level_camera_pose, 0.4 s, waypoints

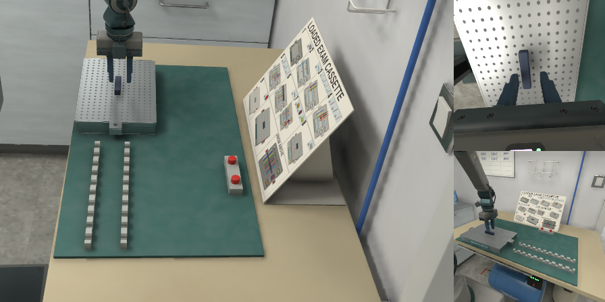R -190 863 1397, 1 100 0, 99 0 10, 34. Base. Camera 949, 6 61 79, 99 -10 0
R453716599501600500599500510034 B500500500

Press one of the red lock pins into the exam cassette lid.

R484713574500600500599500510034
